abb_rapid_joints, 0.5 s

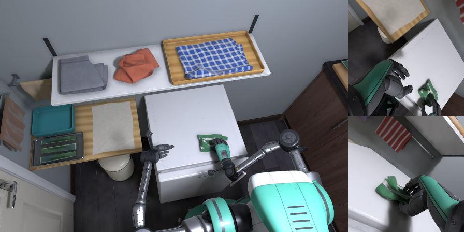R joints 96 11 -119 118 9 -100 120, 458 48 35, 56 0 -83, 83 -1 56, 35, tips 15 22 124, 21 72 125, 4 72 125, -13 73 122, -27 74 110. L joints 42 103 -34 117 114 -57 99, 455 324 176, 22 -84 -49, -36 -54 76, 24, tips 15 -27 124, 21 -66 125, 4 -66 125, -12 -67 121, -27 -69 109. Torso joints 235. Base. Camera 19 432 1360, 45 -13 -88, -19 -98 4
T_ROB_R: MoveAbsJ [95.6,11.5,-118.7,117.9,9.5,-99.8,120.4], vmax, fine, tool0;
T_ROB_R: g_MoveTo 35.1;
T_ROB_R: Set_thumb [15.0,21.6,123.8];
T_ROB_R: Set_index [21.0,71.8,125.2];
T_ROB_R: Set_middle [3.9,71.6,125.5];
T_ROB_R: Set_ring [-12.8,72.5,121.9];
T_ROB_R: Set_little [-27.2,74.2,109.6];
T_ROB_L: MoveAbsJ [42.2,103.3,-34.0,116.6,114.3,-57.1,99.3], vmax, fine, tool0;
T_ROB_L: g_MoveTo 24.4;
T_ROB_L: Set_thumb [15.2,-26.9,124.2];
T_ROB_L: Set_index [21.3,-66.1,125.0];
T_ROB_L: Set_middle [3.9,-66.5,125.4];
T_ROB_L: Set_ring [-12.2,-67.3,121.3];
T_ROB_L: Set_little [-27.1,-68.8,109.3];
Set_torso [234.7];
Set_base [0.0,0.0,0.0];

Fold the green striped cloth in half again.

T_ROB_R: MoveAbsJ [96.8,12.8,-115.7,120.8,13.0,-100.6,117.9], vmax, fine, tool0;
T_ROB_R: Set_thumb [14.9,21.5,123.9];
T_ROB_R: Set_middle [3.9,72.1,125.6];
T_ROB_R: Set_ring [-13.2,72.0,121.6];
T_ROB_R: Set_little [-27.3,73.9,109.6];
T_ROB_L: Set_index [21.3,-66.9,125.8];
T_ROB_L: Set_middle [3.9,-66.5,125.6];
T_ROB_L: Set_little [-27.0,-68.9,109.3];
Set_base [-0.1,-0.2,0.0];
